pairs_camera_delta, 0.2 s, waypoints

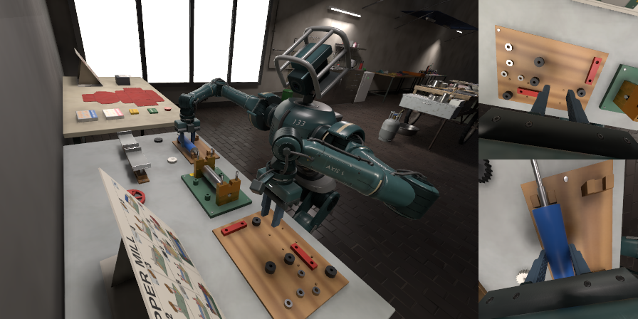R -253 -77 1107, -10 87 48, 83 -20 53, 40. L 81 148 586, -10 87 48, -55 -45 70, 33. Base. Camera 522, 11 -87 -48

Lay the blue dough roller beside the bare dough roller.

R: position x=+5 y=-33 z=-19 rotation rx=-0.1 ry=-0.1 rz=+0.2 grip=-40 | L: position x=+1 y=+0 z=+0 rotation rx=+0.0 ry=+0.0 rz=+0.1 grip=+1 | base forward=+0 left=+0 turn_left=+0.0
